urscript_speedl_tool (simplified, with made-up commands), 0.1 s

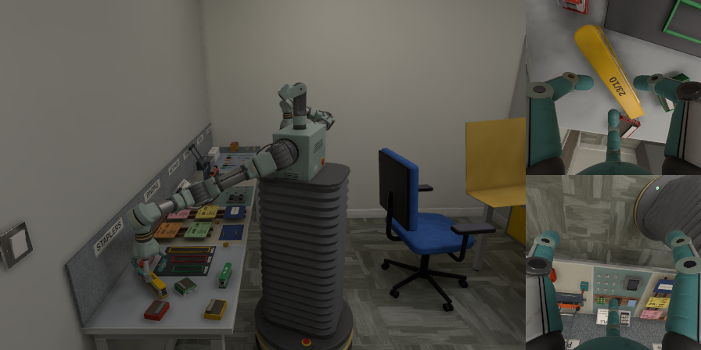R 139 486 2004, 0 100 0, -42 0 -91, 142, tips 0 -82 147, 71 41 147, -71 41 147. L -441 738 1046, 0 100 0, 73 0 68, 58, tips 0 37 140, 32 -18 139, -32 -18 139. Base. Camera 799, -1 33 94, 100 3 0

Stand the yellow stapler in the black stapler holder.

right: speedl(in_tool([0.000, 0.000, 0.000, 0.00, 0.00, 0.00]), a=5)
right: rq_move(0)
right: set_thumb([0.000, 0.000, 0.000])
right: set_index([0.000, 0.000, 0.000])
right: set_middle([0.000, 0.000, 0.000])
left: speedl(in_tool([-0.003, 0.000, 0.106, 0.00, 0.00, 0.00]), a=5)
left: rq_move(149)
left: set_thumb([0.000, 0.000, 0.000])
left: set_index([0.000, 0.000, 0.000])
left: set_middle([0.000, 0.000, 0.000])
set_base([0.000, 0.000, 0.00])
